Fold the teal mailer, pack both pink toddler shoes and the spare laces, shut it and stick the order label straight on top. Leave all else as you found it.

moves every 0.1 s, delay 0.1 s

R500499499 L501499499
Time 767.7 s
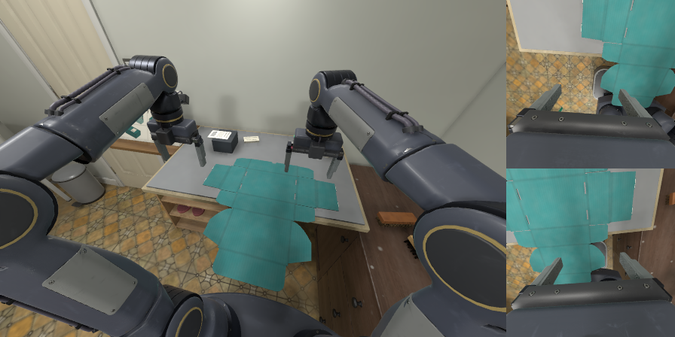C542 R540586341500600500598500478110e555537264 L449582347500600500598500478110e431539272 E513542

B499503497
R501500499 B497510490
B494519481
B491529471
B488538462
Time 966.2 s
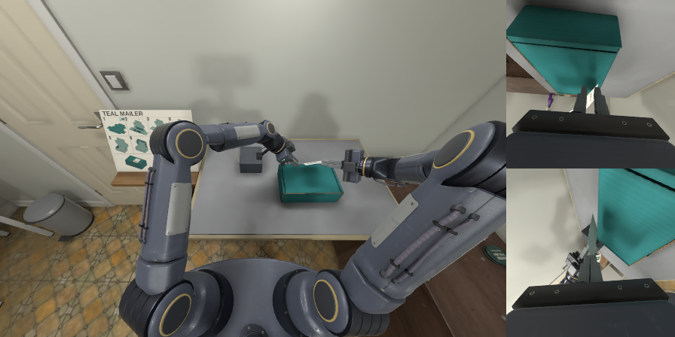C550 R567624361427545552502577436000e578541285 L547639372567574502497500600013e460563318 E500550

hold
hold
R500501499500501501500
R500503499499502504500
R501506498499504507500
R501508499499505509500e503509516
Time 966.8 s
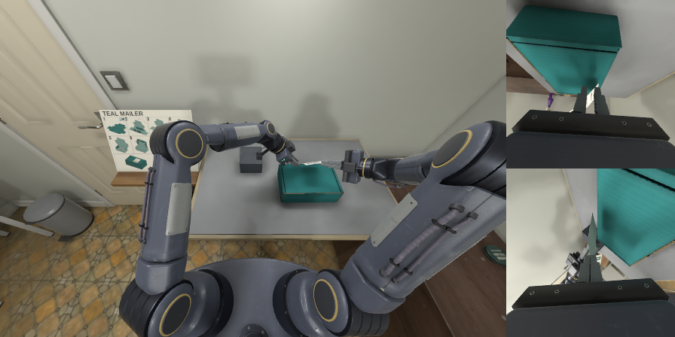C550 R567625361427544553500577436000e579542286 L547639372567574502497500600013e460563318 E500550

R501511498496504507500
R500512497491502503500
R499512495484500501500 L504500499
R499512494476500500500 L512502498
R500512492474500499500 L522504498
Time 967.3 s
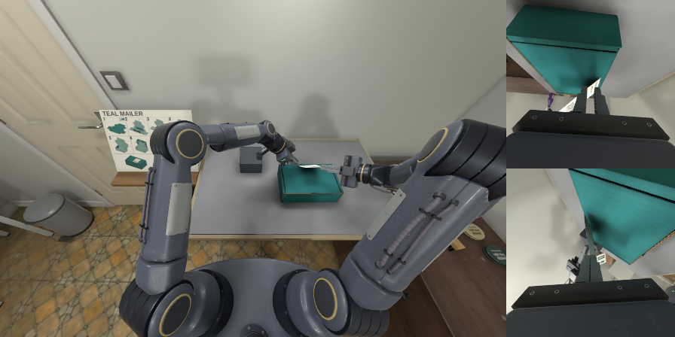C550 R568631360426544551488566425000e579545292 L548639372567574502497500600013e460563318 E500550

R499511491477500499500 L530506498
R499509492482500500500 L528508498
R499507493486500500500 L519509498500500500500
R499504495491500500500 L510510498
R498501497496500499500 L503512499
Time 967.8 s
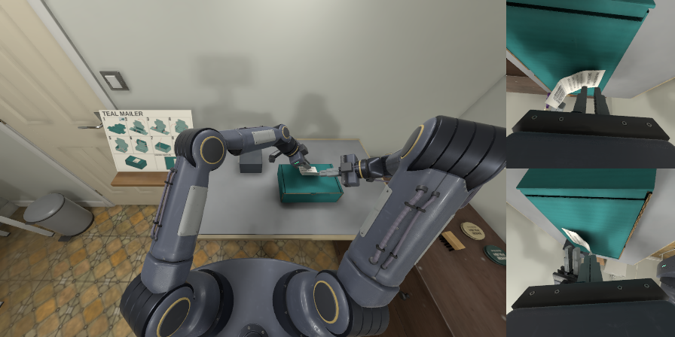C550 R568637356426561530488532406000e574546296 L561643372567574502497500600013e471568319 E500550

L499510499
L498508499
R500501498503500500500 L499504499
R500503496506500500500
R500506495510500500500e504502501 L499502499
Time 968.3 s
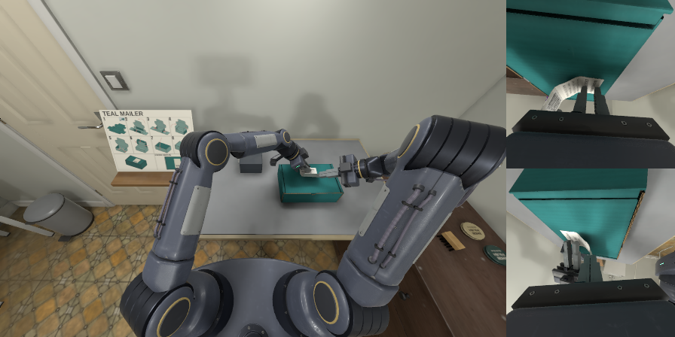C550 R568638355427562529488530405000e574546297 L562648372567574502497500600012e472571321 E500550

R499509493513500500500
R499511492516500500500
R499510493517499501500
R499508494519499500500
R499507494523500500500
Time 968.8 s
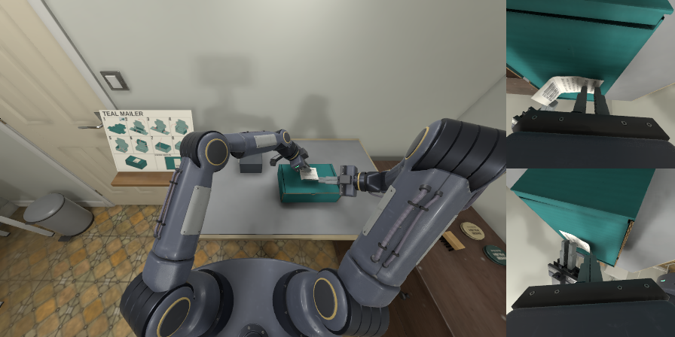C550 R568643353426552543488553416000e579548297 L562648372567574502497500600012e472571321 E500550

R499506495522500500500
R499504496517499500525
R499502497510499500500
R499501498
hold
